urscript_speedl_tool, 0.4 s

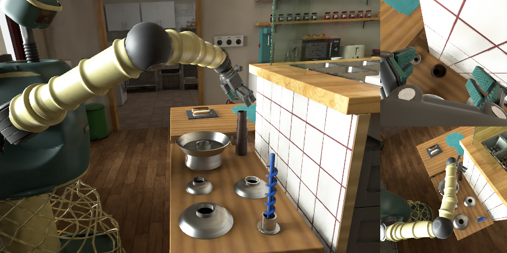R 227 281 1163, 50 84 23, 40 1 -91, 112. Camera 541, -1 32 95, 100 4 0

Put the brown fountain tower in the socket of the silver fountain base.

speedl(in_tool([-0.009, 0.000, 0.011, -0.01, 0.00, 0.02]), a=5)
rq_move(21)
